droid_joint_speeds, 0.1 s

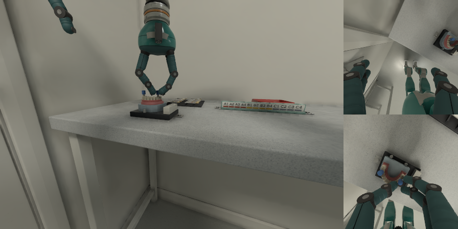R joints 136 45 -91 92 111 -82 159, 500 -7 72, 1 1 -100, 8 -100 -1, 8, tips 0 -15 145, 12 13 146, -12 7 144. L joints 162 -17 111 107 62 99 -146, 452 231 192, 0 0 -100, 0 -100 0, 126, tips 0 75 145, 12 -74 147, -12 -74 147. Torso joints 369. Base. Camera 186 -10 82, 96 -10 -24, -11 -99 0

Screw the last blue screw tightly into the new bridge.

[-0.10, -0.02, 0.10, -0.04, -0.07, -0.10, -2.17, 0.91, 0.000, -0.003, 0.011, 0.000, 0.000, 0.000, 0.000, 0.010, 0.004, -0.01, 0.00, 0.01, 0.01, 0.01, -0.01, -0.01, 0.00, 0.000, 0.000, 0.000, 0.000, 0.000, 0.000, 0.000, 0.000, 0.000, 0.006, 0.000, 0.000, 0.00]
